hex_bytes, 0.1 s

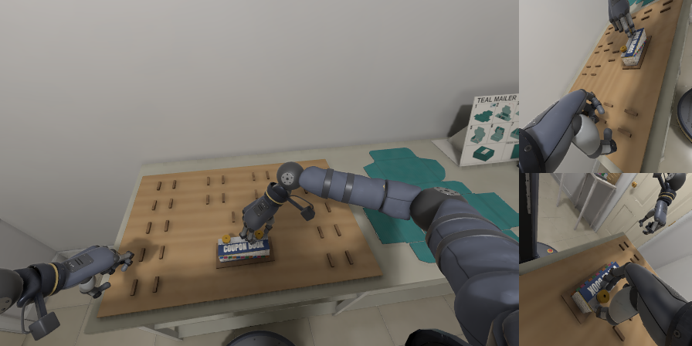R -1 598 298, 1 100 0, -86 1 -50, 35, tips 15 22 124, 24 72 126, 6 72 125, -10 41 66, -21 39 60. L -355 564 164, 0 100 0, -53 0 -85, 18, tips 17 -24 106, 17 -70 108, 6 -44 74, -10 -41 66, -21 -39 60. Base. Camera 1550, 0 73 68, 100 0 0

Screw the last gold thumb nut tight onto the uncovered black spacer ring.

8057FE8028067F8596A0E800800800800800800800800800800800800800800800800800800800800800CF9800800800800800800800800800800800800800800800800800800
